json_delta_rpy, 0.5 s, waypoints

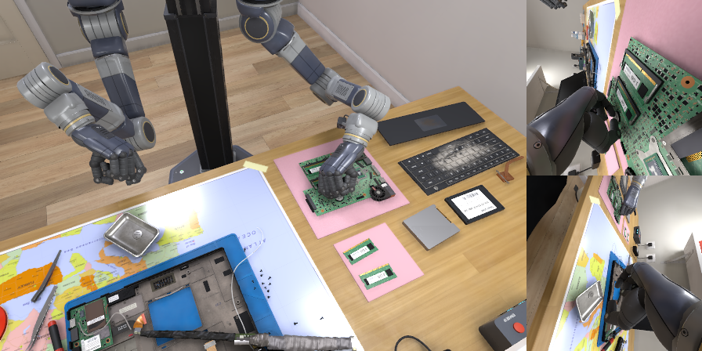R 532 -129 112, 57 -7 -82, 12 99 0, 14, tips 17 26 106, 17 68 108, 6 43 74, -10 40 66, -22 39 59. L 538 369 11, 64 18 -75, -28 96 0, 0, tips 17 -38 105, 19 -57 106, 6 -43 74, -10 -40 66, -22 -39 60. Camera 961 145 678, -61 5 -79, 8 100 0

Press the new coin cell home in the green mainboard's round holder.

{"right": {"position": {"x": 1.7, "y": 0.9, "z": -0.9}, "rotation": {"roll": -0.1, "pitch": 0.1, "yaw": 0.0}, "thumb": {"thumb_x": 0.0, "thumb_y": -0.1, "thumb_z": 0.0}, "index": {"index_x": 0.2, "index_y": -0.9, "index_z": -0.1}, "ring": {"ring_x": 0.0, "ring_y": 0.0, "ring_z": -0.2}, "little": {"little_x": 0.1, "little_y": 0.0, "little_z": 0.1}}, "left": {"position": {"x": 0.9, "y": -1.4, "z": -5.2}, "rotation": {"roll": 0.0, "pitch": 1.2, "yaw": -0.3}, "thumb": {"thumb_x": 1.5, "thumb_y": -8.3, "thumb_z": -3.6}, "index": {"index_x": 1.2, "index_y": 7.2, "index_z": -3.2}, "middle": {"middle_x": 0.1, "middle_y": -0.1, "middle_z": -4.8}, "ring": {"ring_x": 0.0, "ring_y": 0.0, "ring_z": -4.8}, "little": {"little_x": 1.6, "little_y": 0.0, "little_z": -4.8}}}
